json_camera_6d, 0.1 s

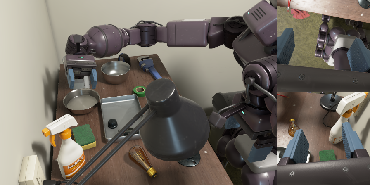R -176 -33 795, 27 76 -59, -91 1 -41, 60. L 246 108 584, 0 81 59, -21 -58 79, 94. Camera 681, 0 -81 -59
{"right": {"position": [-0.176, -0.033, 0.795], "rotation": [0.302, -0.648, -0.699, -0.914, 0.011, -0.405], "gripper": 0.060}, "left": {"position": [0.246, 0.108, 0.584], "rotation": [-0.978, 0.124, -0.169, -0.209, -0.578, 0.788], "gripper": 0.094}}

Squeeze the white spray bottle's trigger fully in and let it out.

{"right": {"position": [-0.197, 0.001, 0.779], "rotation": [0.100, -0.756, -0.647, -0.987, 0.006, -0.161], "gripper": 0.060}, "left": {"position": [0.247, 0.108, 0.584], "rotation": [-0.978, 0.125, -0.168, -0.209, -0.579, 0.788], "gripper": 0.094}}
